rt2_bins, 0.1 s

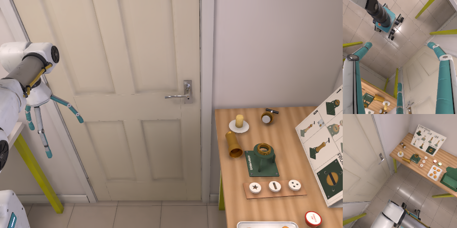R 142 334 338, -1 0 -100, 0 100 0, 175, tips 0 -96 200, 83 48 200, -83 48 200. Base. Camera 478 -413 985, 6 76 -65, 99 -14 -7

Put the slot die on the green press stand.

0 128 127 128 128 128 128 0 128 128 128 128 128 128 128 128 128 132 129 129
